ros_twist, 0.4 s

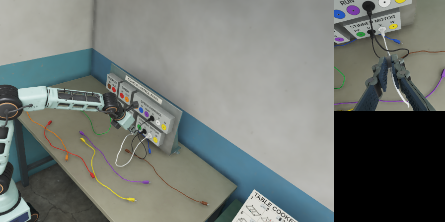R 589 -152 207, 59 3 -80, 5 -100 0, 10. Base. Camera -176 -845 1072, 68 47 -57, 66 -72 20

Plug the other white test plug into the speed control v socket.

twist: {linear: {x: 0.206, y: -0.023, z: -0.001}, angular: {x: 0.00, y: -0.30, z: -0.06}}
gripper: {position: 0.000}
cmd_vel: {linear: {x: 0.000, y: 0.000}, angular: {z: 0.000}}
